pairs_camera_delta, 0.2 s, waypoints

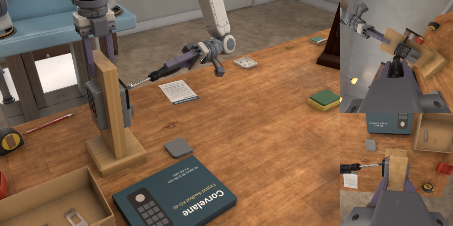R -163 -105 750, 1 81 59, -86 31 -41, 35. L -10 -124 874, -74 40 -54, -36 44 82, 29. Camera 649, -1 -80 -60

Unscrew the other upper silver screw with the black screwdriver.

R: position x=+1 y=+4 z=+6 rotation rx=+0.3 ry=-0.3 rz=+0.1 grip=-10 | L: position x=-2 y=+1 z=-4 rotation rx=+17.5 ry=-10.2 rz=+12.7 grip=-10
